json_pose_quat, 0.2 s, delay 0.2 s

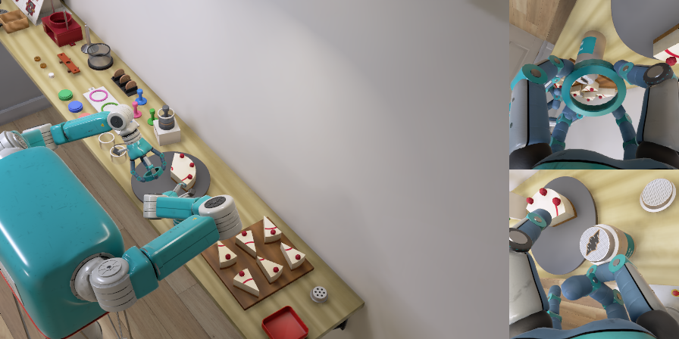R 436 58 143, 60 36 -71, -63 -33 -70, 30, tips 0 -63 123, -14 0 91, 0 -19 72, -74 0 123. L 429 189 182, 13 -56 -82, 23 82 -52, 60, tips 0 36 123, 36 0 123, 0 -37 123, -37 0 123. Camera -253 -1000 1626, 48 50 -72, 76 -64 6
{"right": {"position": [0.436, 0.058, 0.143], "rotation": [0.333, -0.797, 0.471, -0.179], "gripper": 0.030, "thumb": [0.000, -0.063, 0.123], "index": [-0.014, 0.000, 0.091], "middle": [0.000, -0.019, 0.072], "ring": [-0.074, 0.000, 0.123]}, "left": {"position": [0.429, 0.189, 0.182], "rotation": [0.098, 0.091, 0.949, -0.284], "gripper": 0.060, "thumb": [0.000, 0.036, 0.123], "index": [0.036, 0.000, 0.123], "middle": [0.000, -0.037, 0.123], "ring": [-0.037, 0.000, 0.123]}}

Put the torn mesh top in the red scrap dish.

{"right": {"position": [0.438, 0.059, 0.145], "rotation": [0.328, -0.804, 0.462, -0.182], "gripper": 0.031, "thumb": [0.000, -0.063, 0.122], "index": [-0.017, 0.000, 0.081], "middle": [0.000, -0.017, 0.080], "ring": [-0.075, 0.000, 0.123]}, "left": {"position": [0.430, 0.188, 0.181], "rotation": [0.097, 0.090, 0.950, -0.283], "gripper": 0.045, "thumb": [0.000, 0.015, 0.116], "index": [0.003, -0.004, 0.109], "middle": [0.000, -0.004, 0.109], "ring": [-0.004, -0.004, 0.109]}}
